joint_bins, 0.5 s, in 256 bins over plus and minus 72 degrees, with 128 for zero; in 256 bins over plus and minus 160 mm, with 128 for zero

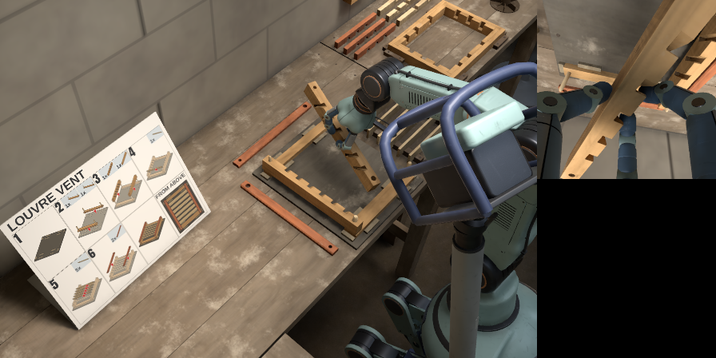R joints 9 -18 113 5 51 -80, 413 -46 162, 35 -2 -94, 33 94 10, 28, tips 0 -24 147, 18 11 145, -17 11 146. Torso joints 54. Base. Camera -83 853 1260, 39 -49 -78, -78 -63 0

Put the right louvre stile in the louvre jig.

152 153 106 129 160 80 23 128 128 128 128 128 128 128 128 128 128 128 128 128
